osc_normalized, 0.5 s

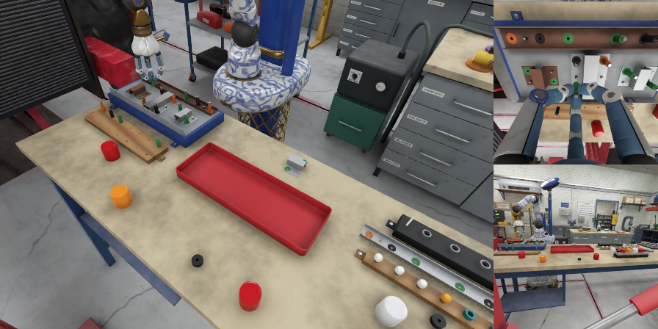R 443 -123 98, 0 0 -100, 50 86 0, 7, tips 0 -11 146, 10 6 146, -9 6 146. Base. Camera 999 683 611, -58 -39 -71, -60 80 5

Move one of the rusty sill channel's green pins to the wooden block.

[0.689, 0.146, -0.032, 0.000, 0.000, 0.000, 1.00, 0.000, 0.007, -0.001, -0.007, -0.006, -0.007, 0.006, -0.006, -0.006, 0.000, 0.000, 0.000]
